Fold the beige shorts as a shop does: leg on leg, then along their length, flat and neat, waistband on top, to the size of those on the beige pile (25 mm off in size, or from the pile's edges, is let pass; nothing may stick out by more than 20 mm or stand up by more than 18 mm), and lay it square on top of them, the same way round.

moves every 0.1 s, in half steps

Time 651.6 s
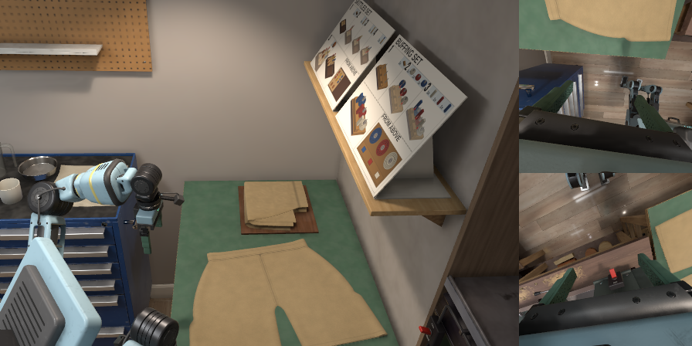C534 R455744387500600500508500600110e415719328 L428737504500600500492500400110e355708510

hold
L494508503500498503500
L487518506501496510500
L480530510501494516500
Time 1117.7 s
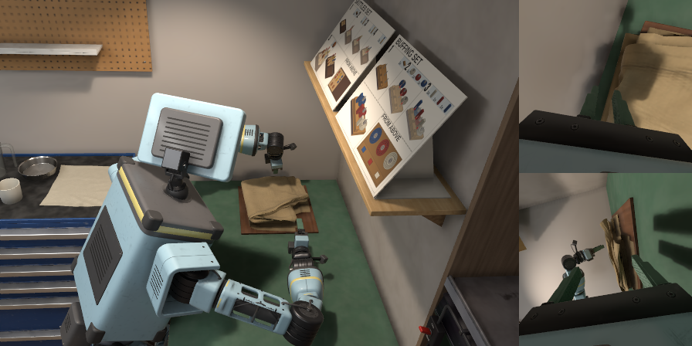C534 R548788578500507600500600493090e539762450 L526787680505590543519541411025e448731648

L494486487486502496489
L494488487486502496500
L494490487486502496483
L495492488486502496500
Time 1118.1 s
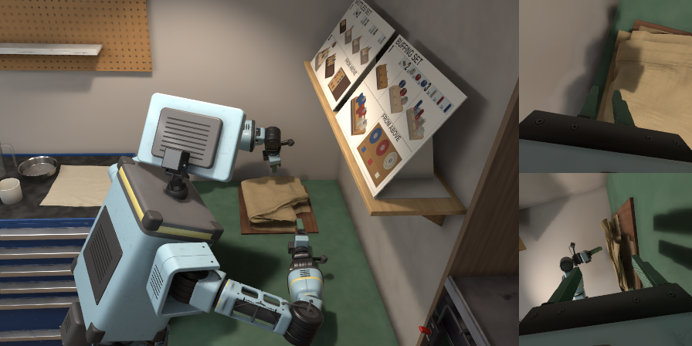C534 R548788578500507600500600493090e539762450 L525784677508594533519531407025e444730650

L498492489486502496500
L499496493
L499500499497500500500
hold
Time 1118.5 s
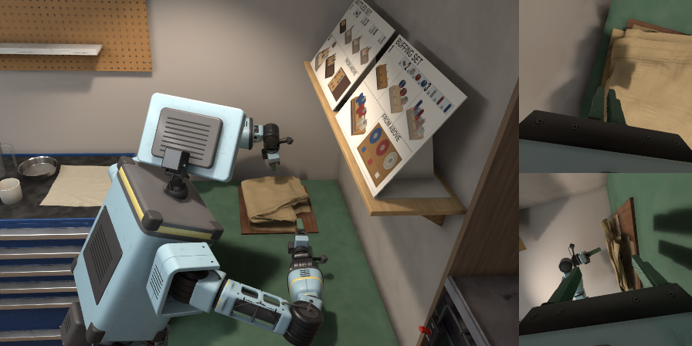C534 R548788578500507600500600493090e539762450 L525783675510596526519524405007e443730651

hold
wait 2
L505500487494500500500
L510502475492502500500
L516504467490502498500
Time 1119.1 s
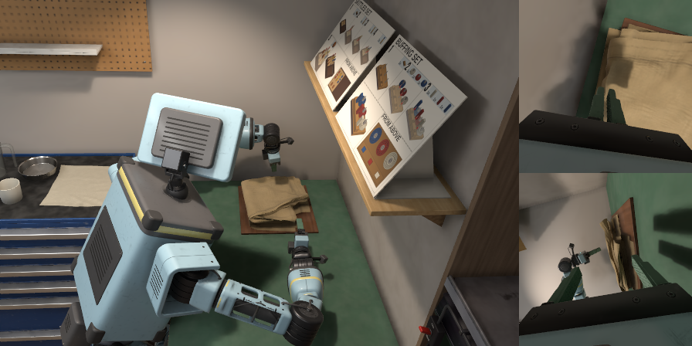C534 R548788578500507600500600493090e539762450 L526783673510597523519521404007e444731650

L517506463487502498500
L518510460487502498500e510500493
L519514458485502498500
L516514458485502498500
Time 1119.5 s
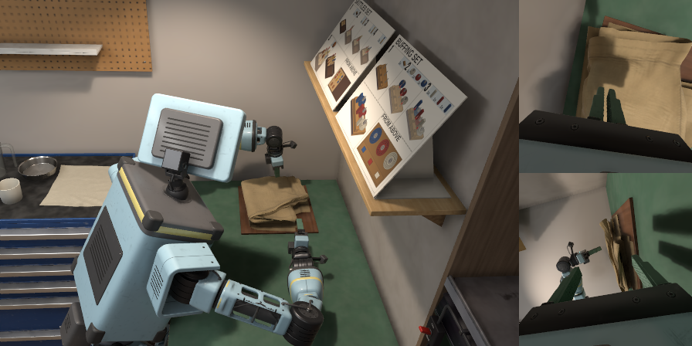C534 R548788578500507600500600493090e539762450 L530785664512598513517511402007e447732649

L516518461485502498500
L515528462483504496500
L513534467483504496500
L510536475487502498500
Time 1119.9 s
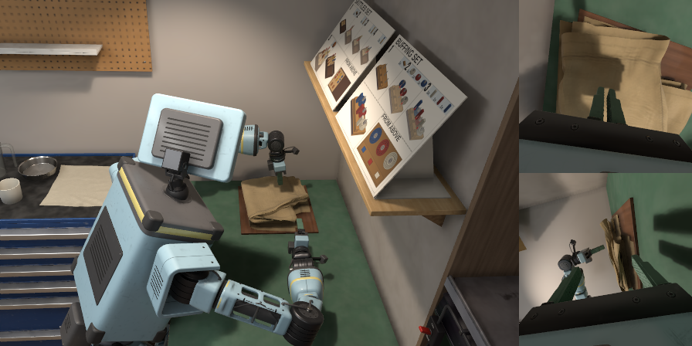C534 R548788578500507600500600493090e539762450 L533791656514599501515499401007e449736648

L507534480490500498500
L505532487493500498500
L502528493
L502516493
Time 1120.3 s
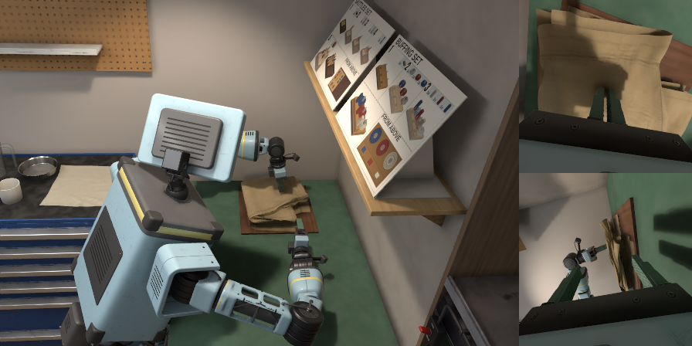C534 R548788578500507600500600493090e539762450 L534798653515599496515493401007e449740648

L502504490499500501497
L502500487
L502502487
L504502486500502500508
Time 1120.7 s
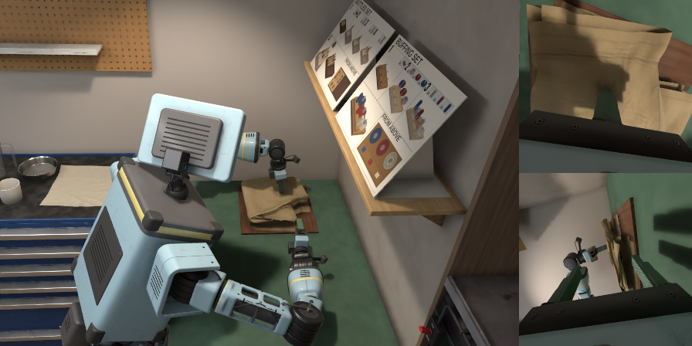C534 R548788578500507600500600493090e539762450 L534798651515599495515493401000e450740647

L504500486e503494497
L504500486e503492497
L504500486
L502502485
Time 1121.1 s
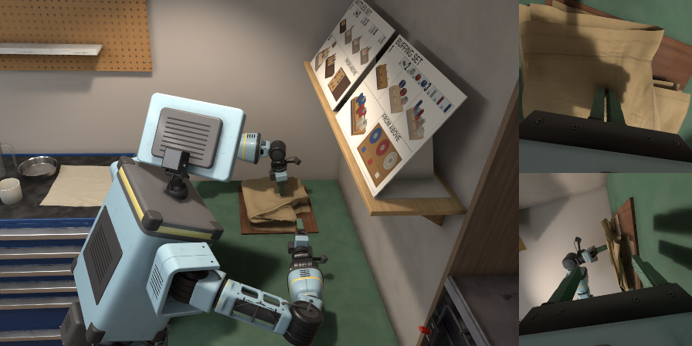C534 R548788578500507600500600493090e539762450 L535798648515599495514493401006e451739647

L502500487
L502500487
L502500490
hold
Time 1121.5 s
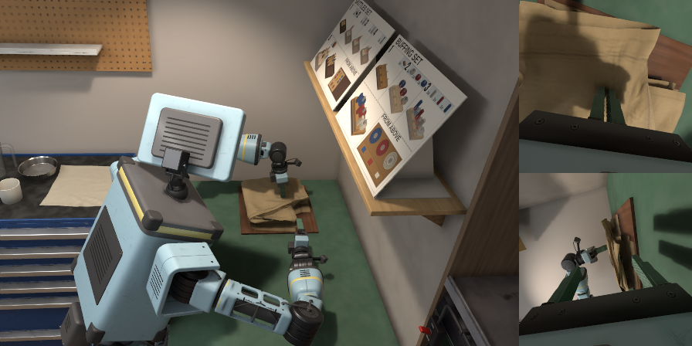C534 R548788578500507600500600493090e539762450 L535798645515599495514493401006e451739647

hold
hold
L500486497
L502472496
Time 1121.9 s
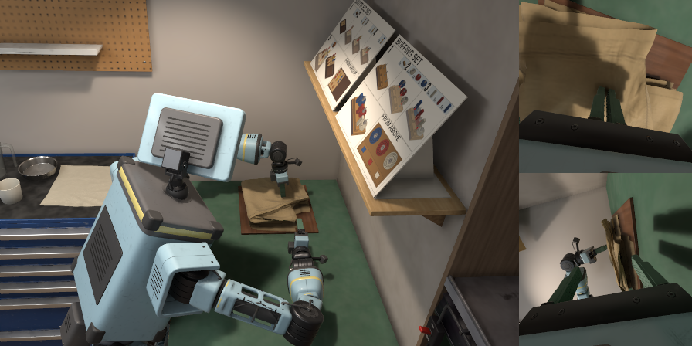C534 R548788578500507600500600493090e539762450 L535797645515599495514493401006e451739646

L502462493
L502464485
L506478468
L512496454
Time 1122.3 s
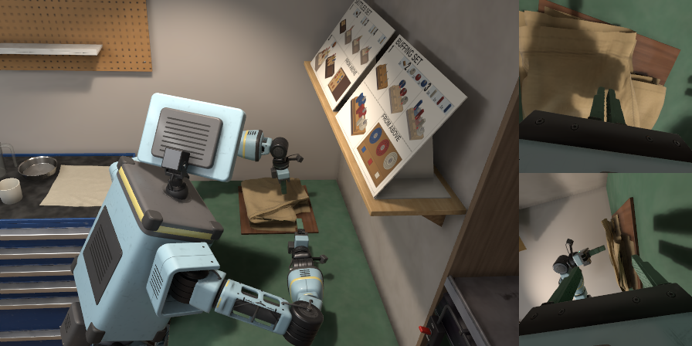C534 R548787578500507600500600493090e539762450 L537790640515599495514493401006e452736646

L512516457
L507530466e507506493
L502534479
L501530486
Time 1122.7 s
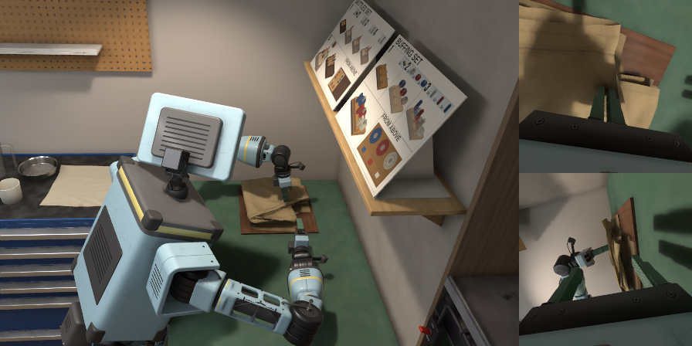C534 R548787578500507600500600493090e539762450 L538796633515599495515493401006e454737644

L499524493
L500514494
L500506497
hold
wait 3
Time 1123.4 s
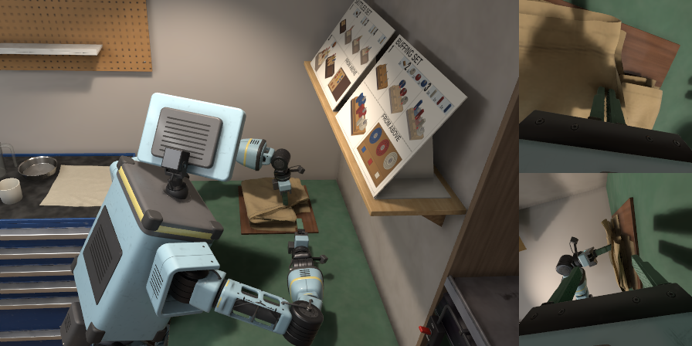C534 R548788578500507600500600493090e539762450 L538799632515599495514493401006e454739644

L501492501
L503480503
L506470503
L507468507501498499500
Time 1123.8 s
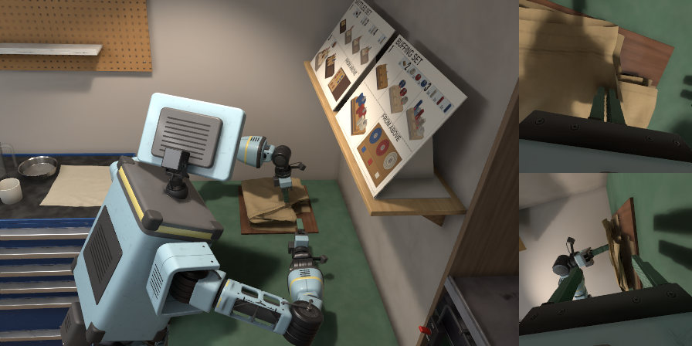C534 R548788578500507600500600493090e539762450 L539794633515599495515493401006e454738644

L512472513
L517478519500500497500
L526484528500502494500
L534488537502500493500
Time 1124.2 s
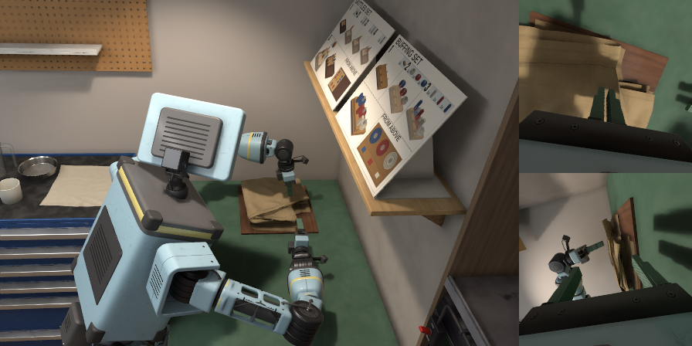C534 R548788578500507600500600493090e539762450 L543790638518598496514493401006e456736642

L539494540502500493500
L540500542502500490500
L540506542502500490500
L535512539502500493500
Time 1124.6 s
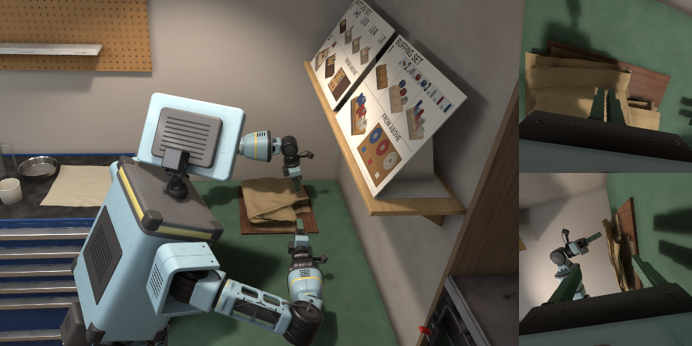C534 R548788578500507600500600493090e539762450 L552790647524597497514493401006e462738637

L524516524
L515518508
L507524493
L504528486
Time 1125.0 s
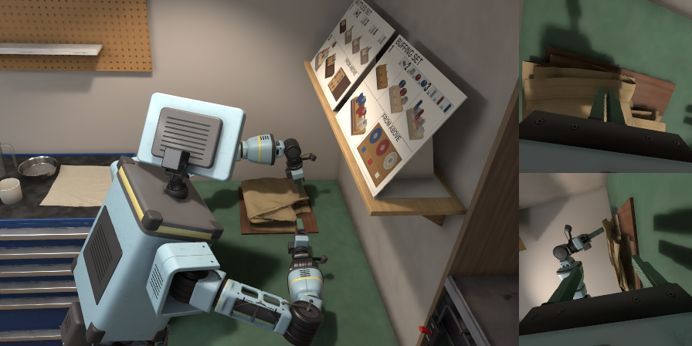C534 R548788578500507600500600493090e539762450 L555795648525597497514493401006e466740633

L502528485e494506503
L502524485
L502518487
L502514490
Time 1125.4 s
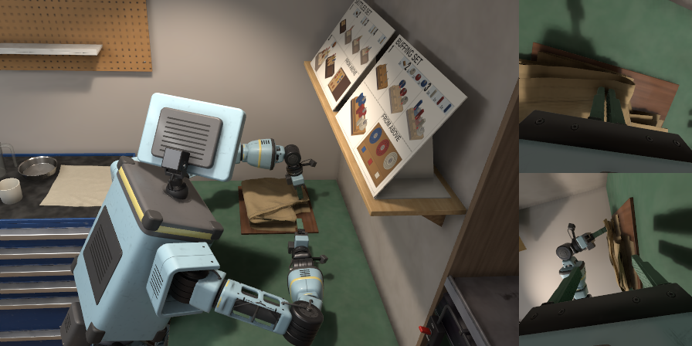C534 R548788578500507600500600493090e539762450 L555799645525597497514493401006e466742633

hold
hold
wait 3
L499492499
L497476497
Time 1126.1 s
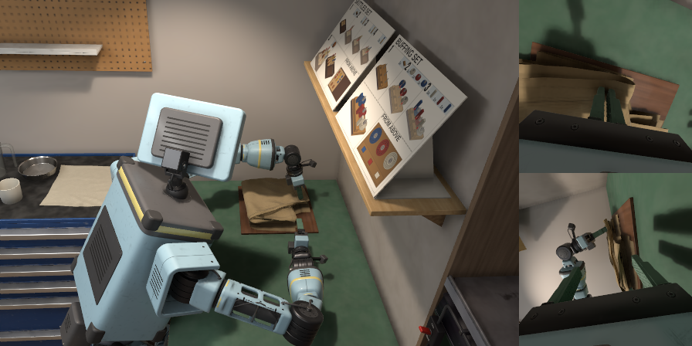C534 R548788578500507600500600493090e539762450 L555799645525597497514494401006e466742633

L496464498499500499500
L493456501
L486454502500500500500
L480452502501500501540
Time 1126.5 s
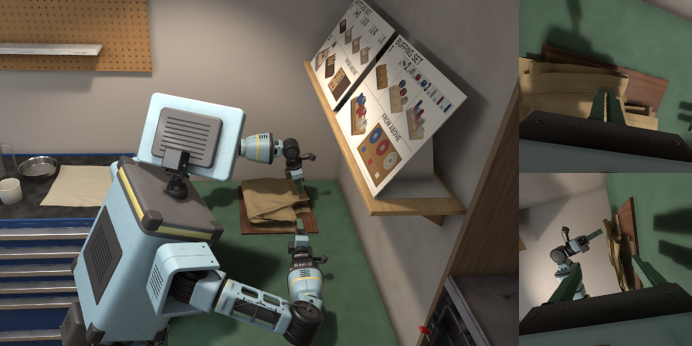C534 R548788578500507600500600493090e539762450 L553790645525597497514493401006e463738636

L472450501501500501540
L460448501501500501540e464468532
L449448500501498504540e453466535
L442448501501498504540e450466534
